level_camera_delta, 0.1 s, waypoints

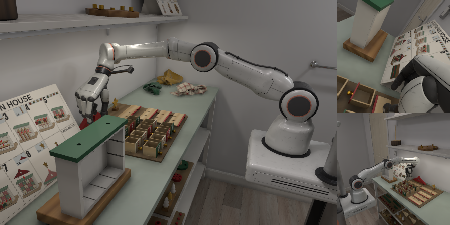R -263 460 976, 5 100 -2, -45 1 -89, 22, tips 21 36 176, 22 96 178, 9 62 105, -14 57 94, -31 56 84. Base. Camera 1427, 3 38 92, 100 -7 0

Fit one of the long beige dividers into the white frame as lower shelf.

R501500500500501500501t500500500i500501500m500500499r500500500l501500499 B500500500
